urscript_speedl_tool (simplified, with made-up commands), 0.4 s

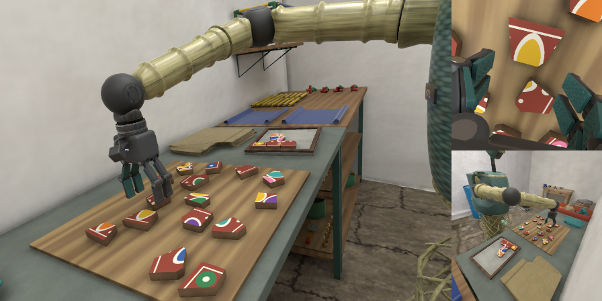R -221 273 593, 1 100 0, -86 1 51, 84. Base. Camera 344, -4 31 95, 99 13 0

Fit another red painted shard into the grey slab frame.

speedl(in_tool([0.205, 0.063, 0.018, 0.00, -0.01, 0.67]), a=5)
rq_move(64)
set_base([0.000, 0.000, 0.000])
